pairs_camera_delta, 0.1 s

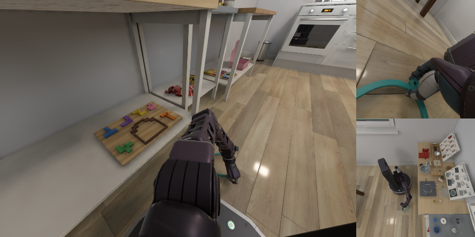R 308 341 687, 0 76 65, 35 60 -72, 25, tips 12 14 105, 21 46 106, 4 56 105, -8 34 48, -18 34 44. Base. Head -77 40. Camera 743, 0 -76 -65

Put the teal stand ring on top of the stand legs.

position x=+0 y=-16 z=-13 rotation rx=+0.0 ry=+0.0 rz=+0.1 grip=-15 thumb thumb_x=+3 thumb_y=+23 thumb_z=-5 index index_x=-4 index_y=-11 index_z=-5 middle middle_x=+0 middle_y=-12 middle_z=-4 ring ring_x=-1 ring_y=+1 ring_z=-1 little little_x=+0 little_y=+0 little_z=+0 | base forward=+0 left=+0 turn_left=+0.0
